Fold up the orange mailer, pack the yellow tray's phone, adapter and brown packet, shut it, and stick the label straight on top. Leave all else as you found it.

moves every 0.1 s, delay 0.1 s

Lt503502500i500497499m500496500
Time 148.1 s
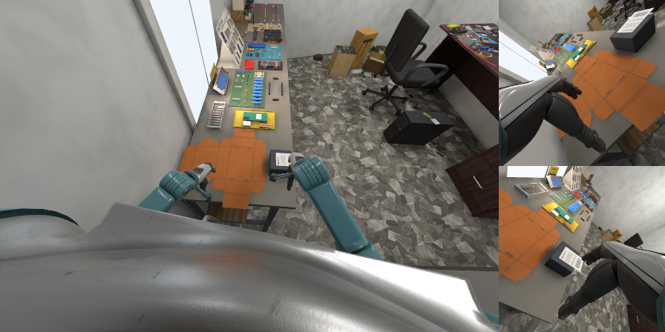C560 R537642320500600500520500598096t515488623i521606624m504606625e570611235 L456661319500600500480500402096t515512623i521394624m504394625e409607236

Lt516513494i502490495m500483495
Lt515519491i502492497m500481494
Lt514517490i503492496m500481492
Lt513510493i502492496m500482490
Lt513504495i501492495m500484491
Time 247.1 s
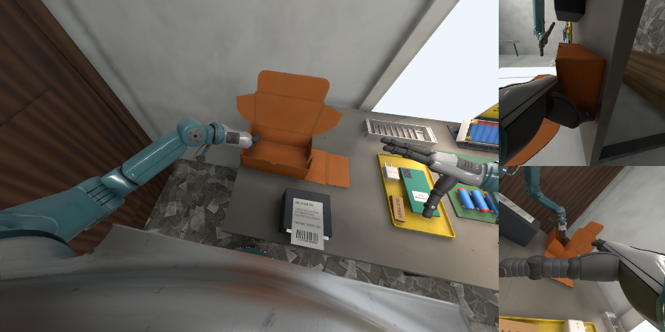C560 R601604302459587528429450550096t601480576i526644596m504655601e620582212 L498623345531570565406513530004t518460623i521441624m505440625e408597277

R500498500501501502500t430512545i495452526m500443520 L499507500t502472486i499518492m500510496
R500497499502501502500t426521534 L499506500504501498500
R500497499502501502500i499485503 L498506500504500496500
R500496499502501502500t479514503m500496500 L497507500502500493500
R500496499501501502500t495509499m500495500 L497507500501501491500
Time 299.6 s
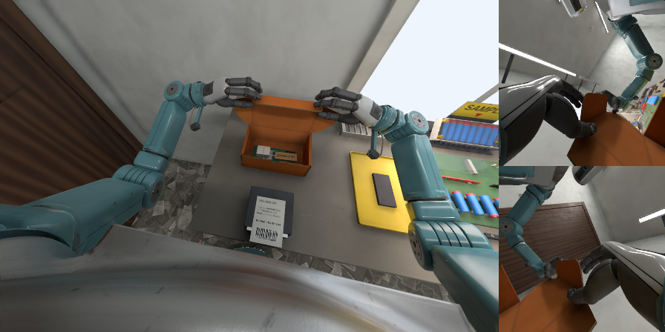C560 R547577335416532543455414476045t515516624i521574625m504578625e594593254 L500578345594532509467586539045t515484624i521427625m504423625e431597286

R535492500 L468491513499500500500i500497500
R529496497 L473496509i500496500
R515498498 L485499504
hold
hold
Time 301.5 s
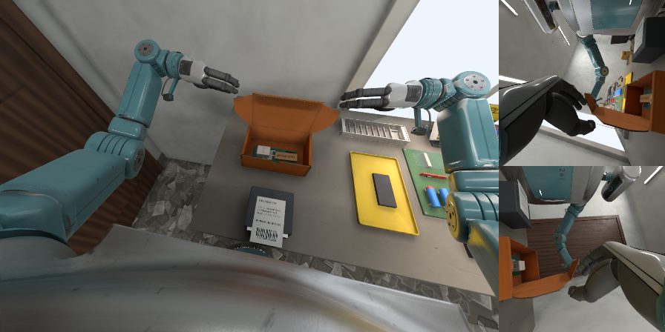C560 R563576337427553543431447450034t515522624i521571625m504571625e603575264 L485576352584553514454553571035t515478624i521428625m504429625e423581300

R506504503515492475500t501509499i500494499m500496500 L496504504524508517500t501489498i500507499m500504499
R503508503515492475500t500495502i500504501m500501501 L499507504524508518500t500505501i500498501m500498501
R498512503514493477500 L504511503522507517500
R489517504510495485500 L511517500514504511500
R482520505504498493500 L518521498506502504500m500499500
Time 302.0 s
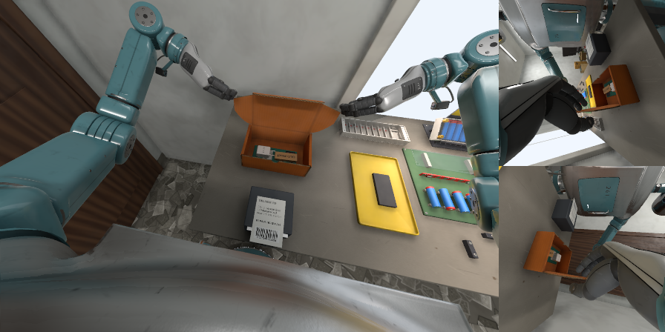C560 R566580339448568551427496432028t515526624i521569625m504570625e606567267 L483580355567568530456504590029t516474624i521431625m504431625e421573304

R480521505 L520522497
R483518504500500500500 L517517497500500500500
R490510502 L510510498
hold
hold
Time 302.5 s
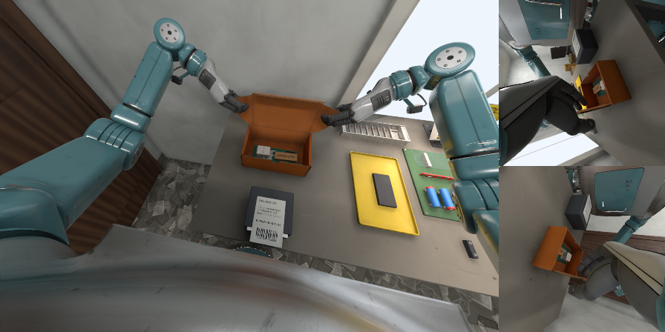C560 R558589341451569553428503430031t515524625i521570625m504570625e602571268 L491589354565569532458497591032t515477624i521430625m504430625e425577303

R500500500
hold
L500500500
hold
L499500500
R501500500
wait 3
R499499499500504500500t500507500i500496500m500496500 L500500500500497500500t500495500i500505500m500505500e495500499
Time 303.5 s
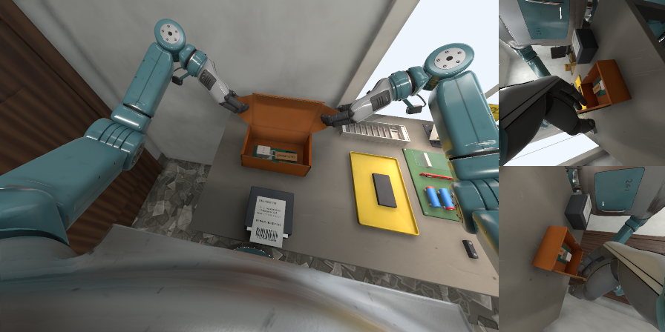C560 R558589341451569553428503430031t515524625i521570625m504570625e602571268 L491589354565569532458497590032t515477624i521430625m504430625e425577303

R499500498500509500500 L501500499500494500500
R499500497500513500500i500496500m500495500 L500500498500489500500t500495500i500505500m500505500
R498500497500515501500t500505499i500496500m500495500 L500500497500485500500t500496500i500505500m500505500
R497500496500516501500t500505500i500496500m500495500e512509480 L500500496500484499500t500496500i500505500m500501500
R497500495500516501500t499500500i500495500m500501500 L501500495500484499500t500501500i500505500
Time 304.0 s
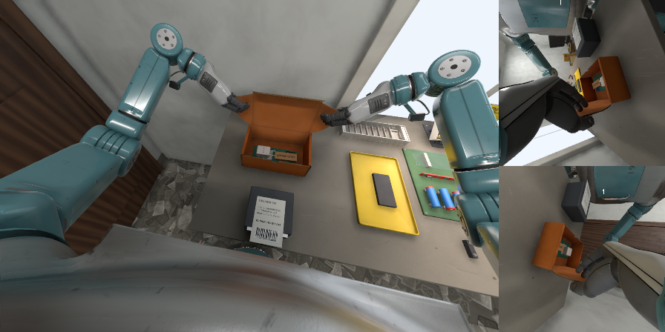C560 R558589340461569560417502444020t515530625i521565625m504565625e605575262 L491590354559569541445497583021t516471624i521436626m504435626e421581300

R497500495500515501500t500499500i500495500m500501500 L501500494500485499500i500506500
R496500495500513501500i500495500 L502500493500487499500t500501500i500506500
R496500495500512500500i500495500 L501500493500488499500t501489498i500505498m500504499
R496500495500511500500t501508498i500498499m500498499 L501500494500489499500t502479494i500509495m500507497
R495500495501511500500t502518495i500493497m500495498 L502500494500489500500t503472490i499512494m500510496
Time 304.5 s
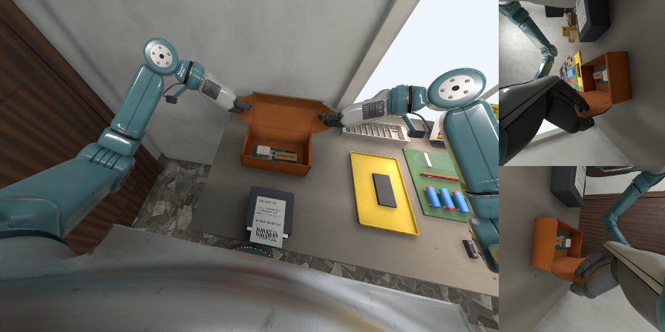C560 R557589338477569569406501467019t515528625i521558625m504566626e610579253 L491589351547569555425498566018t515472625i521445625m504434626e415587293

R494500495501511501500t503526491i499488494m500492497 L503500494500489500500t502479492m500512495
R494501494500510501500t501520493i499490496m500491497 L504500493500489499500t501484494i499510495m500511496
R495500495500510500500t500509497i499494498 L504500493500489499500i500512495m500508497
R494500496500511500500i500493497 L504500494500489500500t502484494
R494500496500511500500t501510497 L504500494500490500500t502483493i500512495
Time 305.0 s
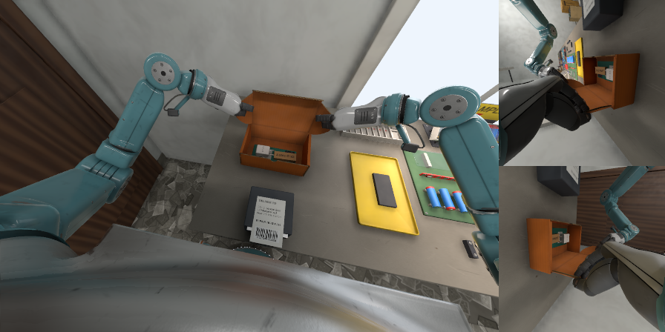C560 R555589335490569572401501485004t515539622i520553623m504562624e612581248 L492590348536568563414499550002t515462622i520449623m504441624e414591288

R493500496500511500500i500493497 L505500493500490499500t502485494i499510496m500506498
R493500497500511500500 L506500494500489499500t501489496i499507497m500504499
R492500498500511501500i499493498 L506500494499489500500t501489497
R492500498499511501500t501511496m500496499 L506500495499489500500t501488496i500508496
R492500498499511500500t501513495i499492497 L507500495499488500500t501485494i500510495
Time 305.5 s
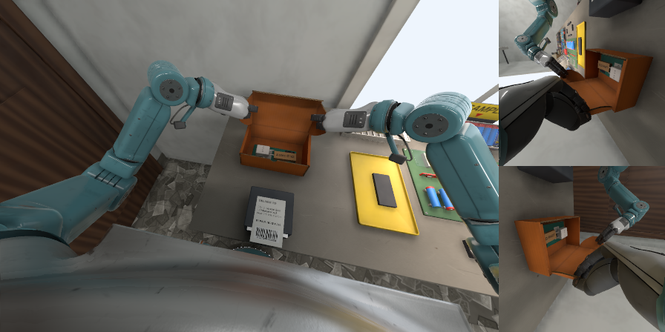C560 R552589334504569573400500505002t515539623i521552623m504559623e610583247 L494589345524569569405500533001t515462623i520449623m504443623e416594285

R491500499499512500500t502516494i500490495 L508500495498488500500t502482493i500512494m501503499
R489501500498514501500t502518493i500489495m500497499 L510501495498486500500t502481492
R487501500498517501500t502519492i499488494m500497499 L513501496498483500500i499513494m500503499
R486501502498518501500t502520492i498488494m500496499 L514501497497482500500t501481492
R488501503498518501500i498487494 L513501497498482500500i498514493
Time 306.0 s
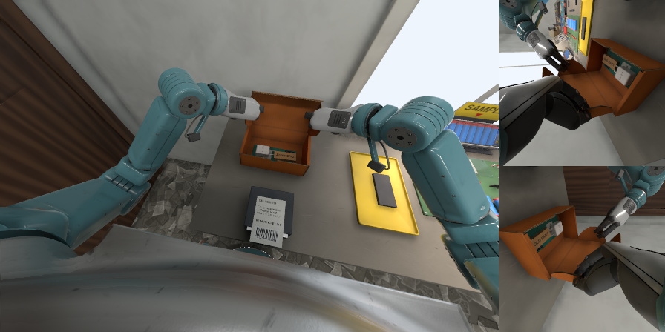C560 R548589333521571568405500530000t515539623i521551623m504557623e604588250 L498590343506570571400501508000t515461623i521449623m505445623e424597284

R491503500503514501500 L508503495503486499500i499515493
R494505495508509500500i500485493 L503506492507491498500
R496506491510506499500 L501507490510494497500
R496508490511505498500 L500508490511495497500
R495512488514504498500i494489495 L499511488514496496500t504480492i501516492m500502500e490517464
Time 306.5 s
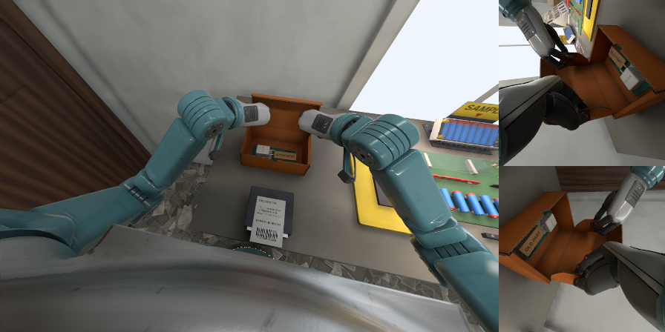C560 R544590332535566567414494550000t514540623i526550623m504556623e596595249 L501591340492565575401505485000t513461623i518449623m504446623e430602279

R495515486517503498500t503519492i493491495m500499499 L498514486517498495500
R496518485519501498500t504518493m500499500 L498517485518500494500
R498519487520499497500t506516494 L498520486519501495500
R499520488520498496500t507517493i500488494 L497522487519502496500t504481493i497514493m500501500
R499520489518497496500 L497522489518502497500t504482493i497513493
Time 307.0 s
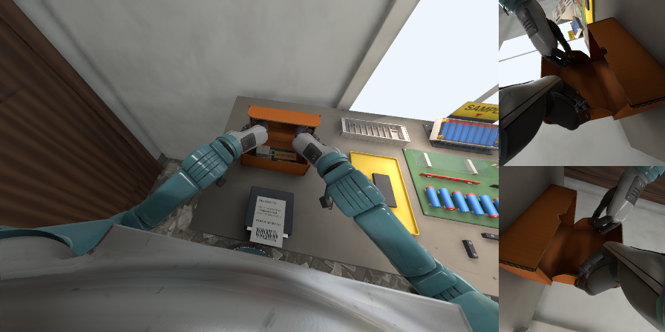C560 R543597325539541582416481550000t511540623i519551623m504556623e594604228 L500596334494541591403519486000t513461623i522450623m504446623e422610257

R499514493511498497500 L499516493511502498500
R499506498504499498500 Lt504484494i495511494m500499500
Lt504485495i494508496
Lt505487496m500498501
Rt508517493 Li499510495m501502499
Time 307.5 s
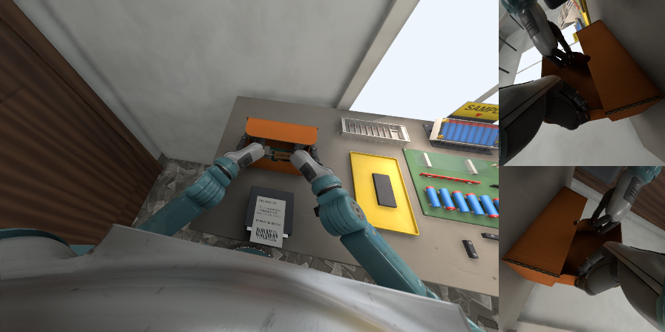C560 R542601322538525589413476544000t512540623i520551623m504556624e591606215 L499601331498525597403525492000t512462623i521451623m504445624e419611244

Rt504509497i500494497m500499500 Lt507486495
Rt499500500i500499500m500499500 Lt507485495i499512495m500504499
Rt500499500i500501500m500501500
Rt500499500i500502500m500502500
Rt501499500i500503500m500503500 Lt508485495i500510495m500501499
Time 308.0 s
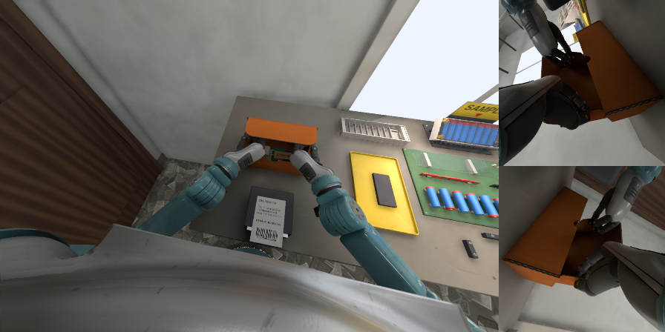C560 R542601323538525589413476544002t510537623i520552623m504556624e591606216 L499601331498525597403524492000t512462624i520451624m504447624e419611244

Rt501498500i500503500m500504500 Lt508487496i500508496
Rt503491500i500511501m500510501 Lt508489497i499507497m500499500
Rt505483500i500517502m500515501 Lt507490497i499506497
Rt506477499i501521501m500518501 Li499507497
Rt504477500i501521501m500519501 Lt507491497
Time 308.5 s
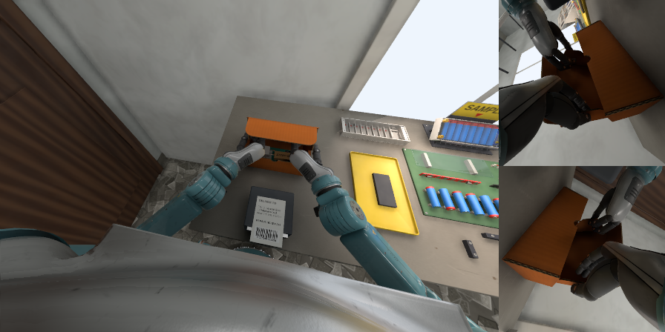C560 R542601323538525589413476544029t514524624i520566625m504570625e591606216 L499601331498525597403524492000t513463624i521451624m504446624e419611244

Rt501487500i501515500
Rt499495501i500509500
Rt499500501
Lt506488497m500501500
Rt500501500 Lt506488496i499508496
hold
R500500496 Lt506489497i499507497
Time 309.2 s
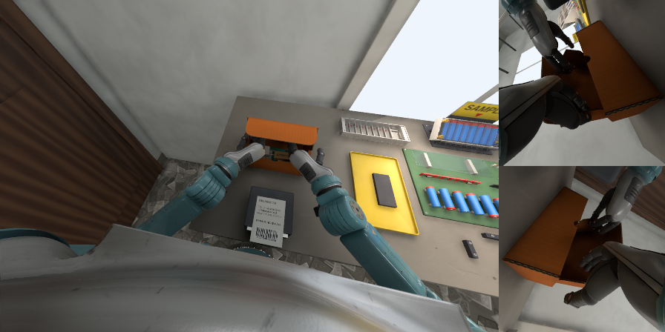C560 R542601323538525589413476544063t515508625i521585625m504585625e591606216 L499601331498525597403524492000t514463624i521451624m504446624e419611244

R499499489 Lt506490497
R502497480 Li500507497
R508496474 Li500506498
R523497475 Lt505491498i500505498
R543499484 Lt505492498m501500500
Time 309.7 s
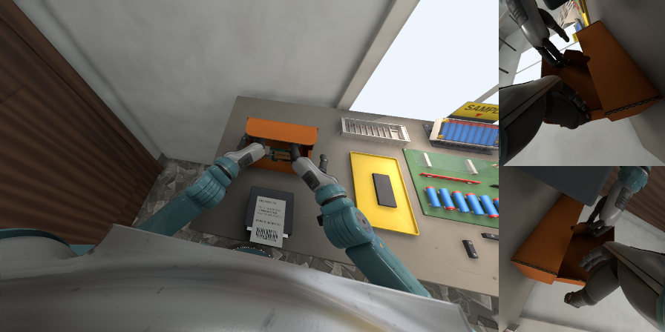C560 R543600315538525589413476544062t515508624i521585625m504585625e593605209 L499601331498525597403524492000t514463624i520451624m504446624e419611244

R547495495495496501500 Lt504493498i500504498m500499500
R534484505486489503500 L500501501t504494498i500502499
R519477510480485505500 Lt503495499i500501500
R510479509480486504500 Lt504494499i500503499m500501500
R505481507482487504500 Lt504492498i500505498
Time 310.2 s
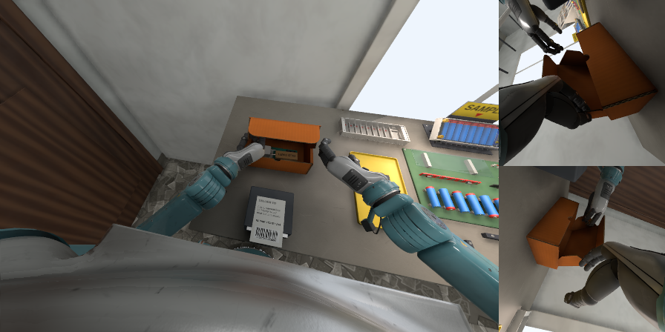C560 R560595313525541588409479535062t515508624i521586625m504586626e621580211 L499601331498525597403524492001t514463624i520450624m504445624e418611244

R503482507482488504500 Lt504493498
R502482508482490505500 Lt503495498i500502499m500501500
R501482509483491505500 Lt503496499i500501500
R498481510482493506500 Lm500500499
R490480511479501508500 Lt503495499i500502499
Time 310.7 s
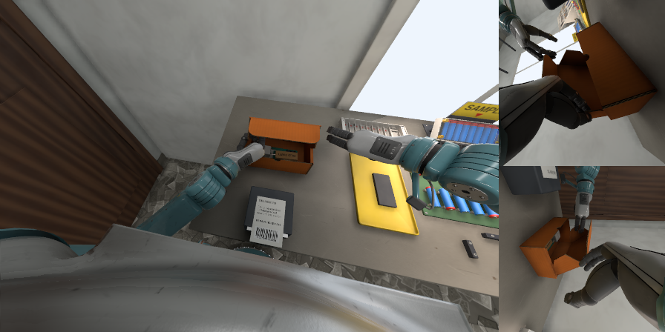C560 R561587317505568573404482523062t515508624i521585625m504586626e631556225 L499601331498525597403524492001t514464624i521450624m504445625e419611244

R481481512475510509500
R477483513474517508500 Lm500501500
R477484514475521507500 Lt503493498i500504498m500502500
R478486514476522507500 Lt503492498i499505498
R476487512477523507500e475491547 Lm500502499
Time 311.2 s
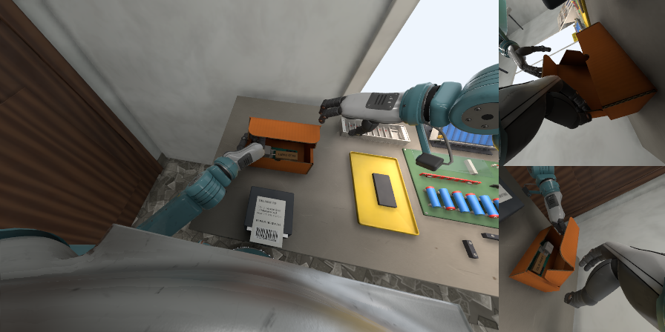C560 R553578322504592538414484548062t515508624i521585625m504586626e624557248 L499601331498525597403524491001t514463624i521450624m504444624e419611244

R467491508483525507500 Lm500502499
R457496503490527506500
R447503498498529505500 Lt504493498i500503499
R444506496502528504500 Lt504494498m500501500
R456514497496522504500 Lt503495498
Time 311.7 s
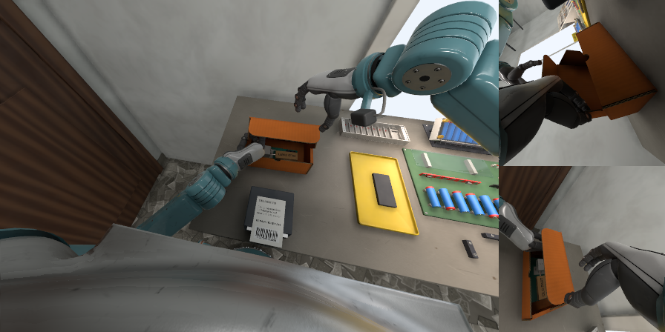C560 R533575324503599512447492584062t515508624i521585625m504586626e608555271 L499602331498525597403524491001t514463624i520450624m504445624e419611244

R473521501488514504500 Lt503495499i500502499
R488524503484507504500
R497520503485502503500 Lt503493498i500504498m500502499
R501513502491500502500 Lt502494498i500503499m500501499
R502510502496500500500i500505501 Lt499495499i500501500m501500500
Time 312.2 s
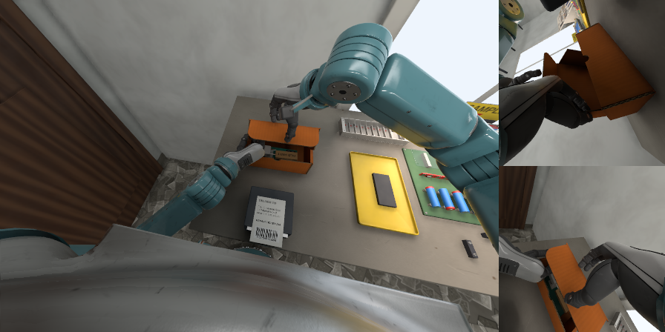C560 R519583323498600494468505594060t515508624i521581625m504586626e593559280 L499602331498525597403524491002t517464625i520450624m504445624e419611244

Ri500508501
Ri500509501 Lt499494498m500501500
Ri500504500 Lt500495499
R501499499 Li500501500
R503492501503499499500i500499500 Lt500496499m500501500
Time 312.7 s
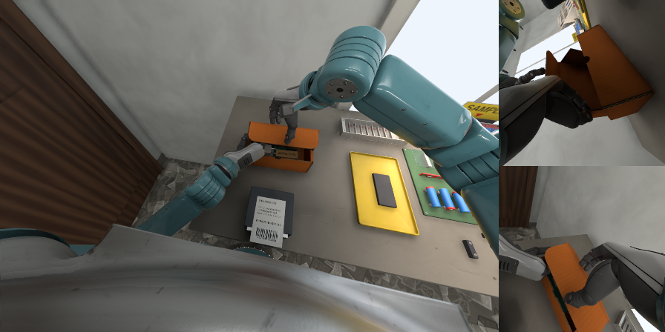C560 R520585323498600491468508594064t515508624i521588626m504586626e593560280 L499602331498525597403524492002t516464625i521450624m504444625e419611244

R506489504506497499500 Li501500500
R507498506501497500500i500497500 Lt500497499m501500500
R506509506495498501500 Lt500498499i500499500
R503510504i500498500
Lm499500500
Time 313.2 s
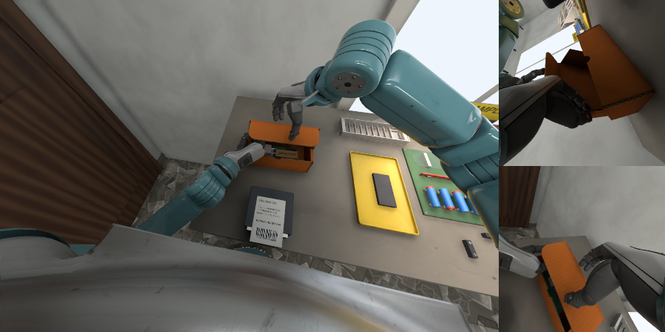C560 R522585325499600491465507593063t515508624i521587625m504586626e595560279 L499601331498525597403524492003t514464625i521449625m505444625e419611244

Lt502498500m499501500
R500500500 Lt502496499i500501500m499502499
Ri500499500 Lm500502499
R500500500499500500500 Lt501498500m500501500
R500499500498499500500 Lt500501500i500499500m500499500
R500499501497499500500i500499500 Lt500502500i500498500m500498500
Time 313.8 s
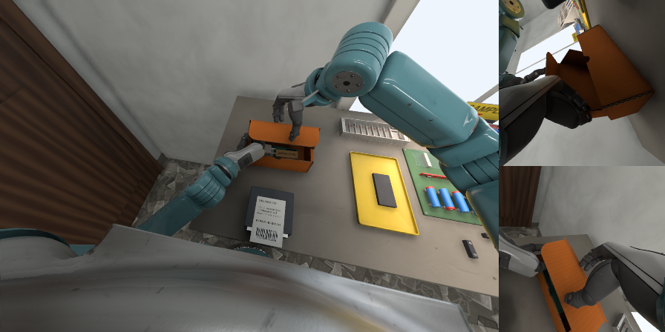C560 R522586325498599489464509593063t515508624i521586625m504586626e595560279 L499602331498525597403524492003t514464625i521449625m504444625e419611244

R500499501496500501500 Lt500502500i500497500m500498500
R500499500497500501500 L499499495500499500500t500502500i500497500m500497500
Ri500498500 L497497486500498500500t500503500i500496500m500496500
L486496483500497500500t501508499i500488500m500491500
L470497487t501512499i500483500m500487500
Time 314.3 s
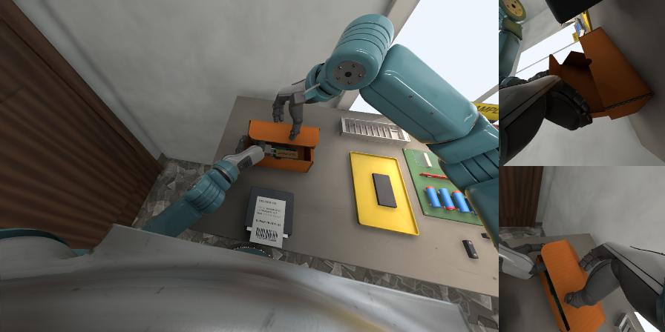C560 R522585326497599485464513592063t515508624i521586625m504586626e594559279 L498601327496525597404524490011t514468625i521444625m504439625e419611241

L457498501496500500500
L453499518490502500500m500495499
Ri500501500 L464497530481505500500
R500501501 L482496533473508500500
L494496532469509501500m501502500
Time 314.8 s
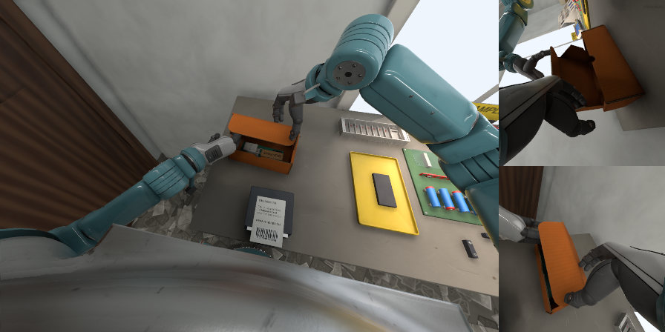C560 R522585326497599485464513592063t516508624i521586625m504586626e594559279 L479600333501544590403522490038t515479624i521428625m504424625e397600249

L498496531467509501500t500500501m500504500
Rt497501500i501495500 L500496533466509500500m500505500
Rt499501500i501495500 L505498537465509499500m500505499e517469555
Ri501495500 L514500540465509499500e537483553
L526503538469509499500
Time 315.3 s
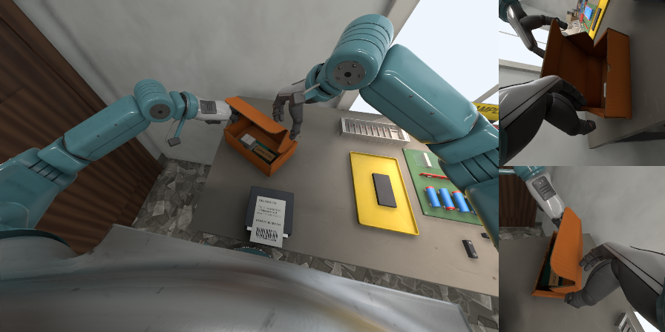C560 R522585326498599486464513592062t515509624i521586625m504586626e594559279 L480601349512586549402517494036t515479625i521428625m505428625e392578283

L534505534474509499500m499501500
R500501499502500500500 L539508529477507499500
R499504498508499498500 L545511523480506500500m499499501
R499507498514499497500i501500501 L551514515484504501500m500497501
R499508498518500497500i501501501 L553516501490502501500m500497501
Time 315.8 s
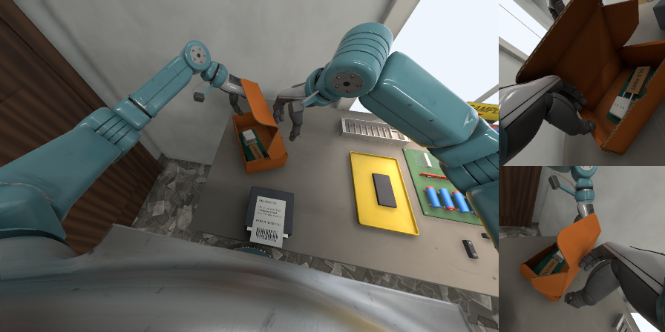C560 R522586326500600493464506593061t515509624i521582625m504586626e595560279 L500605363518598506402518501035t515479625i521428625m504430625e423572305

R500508499519500497500i501502500 L551517488
R500509501515500498500i501503500e507508492 L536515482m500497500
R500510505510500499500i501504500 L518510482
R500512507i501505500 L506506488
R501514508i501505500
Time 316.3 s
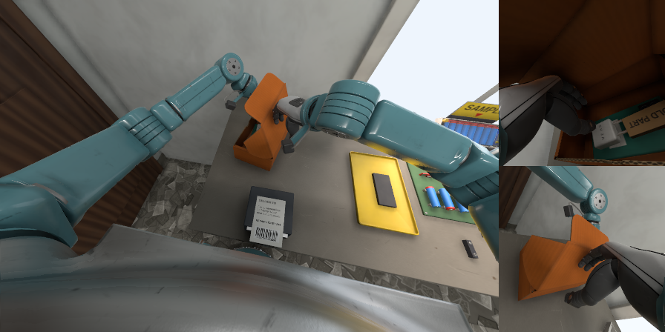C560 R522591327503598519464483592061t515509624i522583626m504586626e598565275 L518612356517599500401517501037t515479625i521428625m504427625e440573307

R502516508 L500501499
R501517506i500505500 Li500499501m500501500
R500512504
hold
Ri501505499
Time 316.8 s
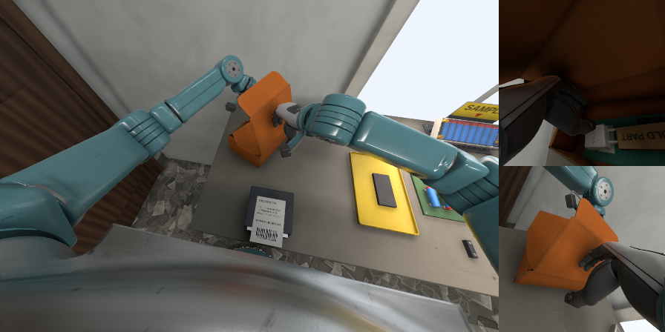C560 R523597330503598520464483592061t515509624i521584626m504586626e598568273 L518612356518598499402518501037t515479625i521427626m504427625e439574307

hold
Ri501506499 Li500501500
R507498495499499500500t500506500i500496500m500495500
R522490485499498499500i500495500
R536484480498493499500m500495499 L497498503
R543484485496484499500t501500500i500500501m500499499 L489494508
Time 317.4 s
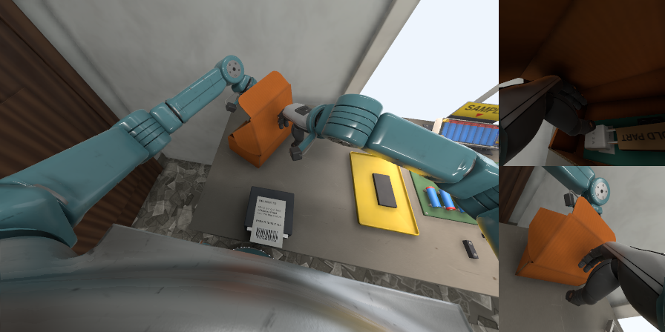C560 R529594326503598519461483591053t515513624i521580625m504582626e602567270 L518612356517598499402517501037t515479625i521428626m504427625e439574306

R544486493495477498500t500506500i500497500m500497500 L483491513
R543487498495474498500t500501500i500498500m500499500 L481489515
R542487500494473498500t500505499i500496499m500498500 L482488516500501500500
R542488502494473498500t501514498i500490499m500495499 L483488515500502500500
R541488502495473499500t500501500i500499500m500499500 L483493516500504502500
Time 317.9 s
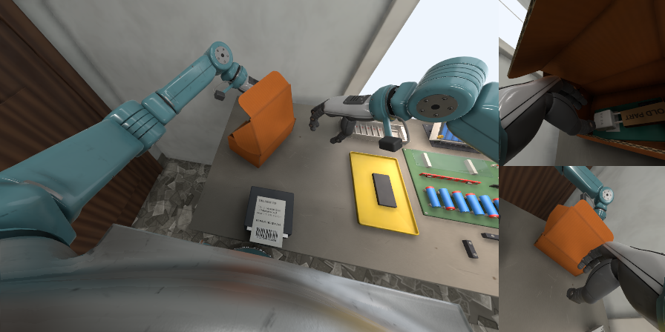C560 R552588323500599511427493568045t515518624i521577625m504579625e620555255 L509607363517598500402517502037t515479625i521428626m504427625e437570308

R540488501495472499500t500496501i500503501m500500501 L483500517500507503500
R540488501495472498500t499492501m500501501 L487508515500508503500
R540489501494472498500e495489512 L494517508
R532490500495477498500 L499522502501502501500
R516495499498487499500 L500523501
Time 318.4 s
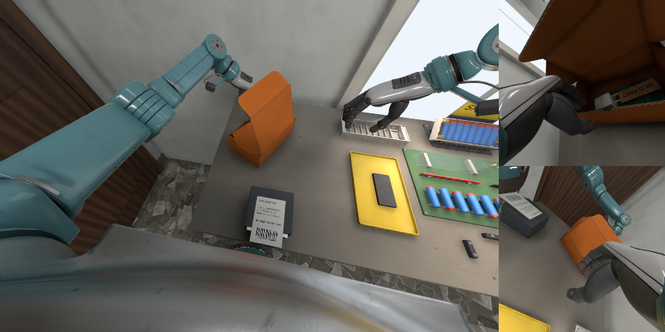C560 R573581324499600501403499526046t515517624i521577626m504577625e622550255 L503610369514599498402514511037t515479625i521428626m504427625e445562312

R504499499 L500518501
L501509500
hold
hold
hold
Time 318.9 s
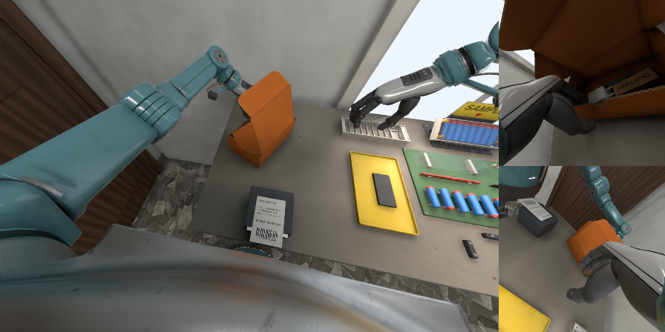C560 R575581324500600500402500519046t515516624i521577626m504577625e621549257 L503616369514599499402514512037t515479625i521428626m504427625e449562311

Lt500496500i500504500m500502500
Lt500494500i500507500m500505500
Lt500494500i500507500m500505500
Lt500494500i500507500m500505500
Lt500494500i500507500m500505500
Lt500495500i500507500m500505500
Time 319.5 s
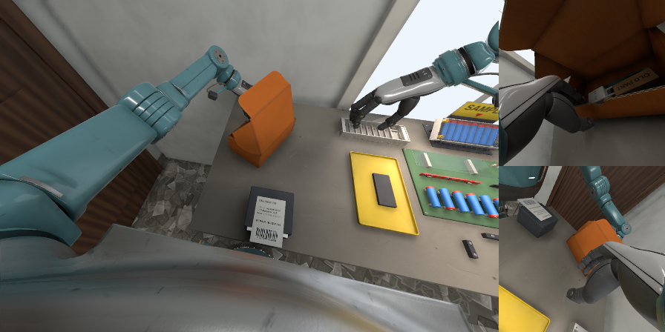C560 R575581324500600500402500519046t515516624i521577626m504577625e621549257 L503616369514599499402514512024t515473625i521436626m504432625e449562311

Lt500494500i500507500m500500499
Lt500494499i500508499m500499499
Lt500494500i500508499m500499500
Lt500495499
Lt500496500i500501499
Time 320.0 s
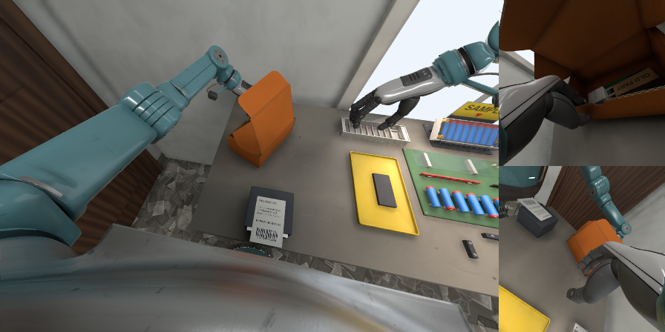C560 R575581324500600500402500519046t515516624i521577626m504577625e621549257 L503616369514599499402514512009t515464624i521446626m504434625e449562311

Lt500495500
Lt501495498i499506498m500502499
Lt501490496i499511497m500504499
Lt501493497i499509497m500503499
Li499509497m500503499
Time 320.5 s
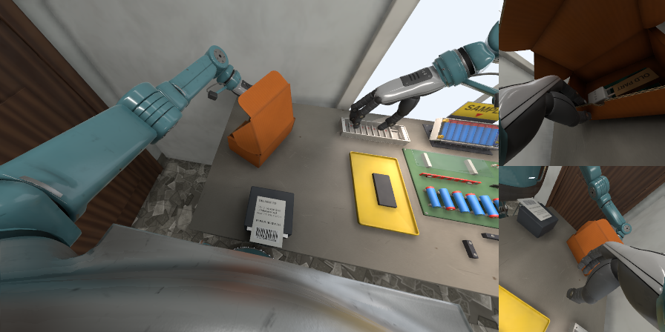C560 R575581324500600500402500519046t515516624i521577626m504577625e621549257 L503616369514599499402514512004t515460624i521448626m504435625e449562311

Lt502490496i499509496
Lt502487495i499510496m500503499
Li499511496
Lt503487495
hold
L499500499499497500500
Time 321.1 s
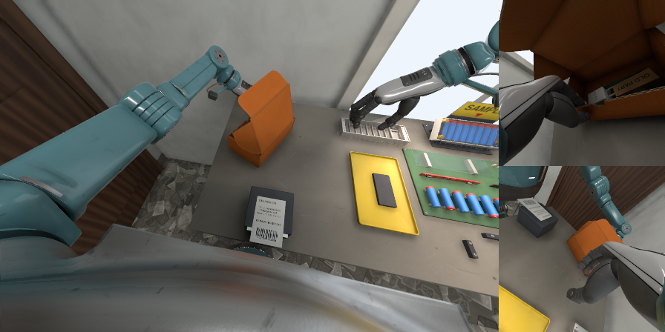C560 R575581324500600500402500519046t515516624i521577626m504577625e621549257 L503616369514599499402514512002t514460624i521449626m504437624e449563311

L498501496498494501500
L495501493497491502500
R500500500 L493501491496489502500
L492501489495486502500e468515493
L492501486494484502500t504486495i499511495
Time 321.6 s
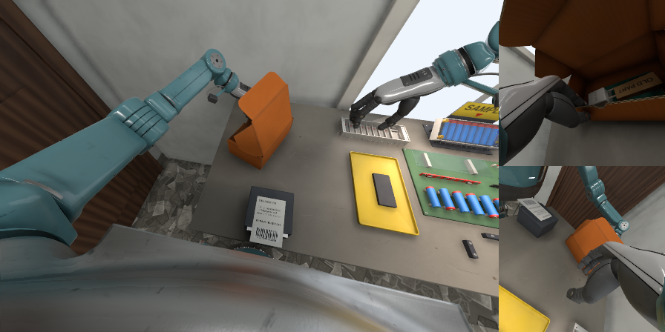C560 R575581324500600500402500519046t515516624i521577626m504577625e621549257 L501616366512599496401511497002t514460624i521450626m504437624e440569309

L492501483493483502500t505484494i499512495m500504499
L493501481493482501500t505485495i499510496m500503499
L494500484494484500500t505487495i498509496
L496500487495488500500t506485494i498510495
L497500489495490500500t506486495i498510496
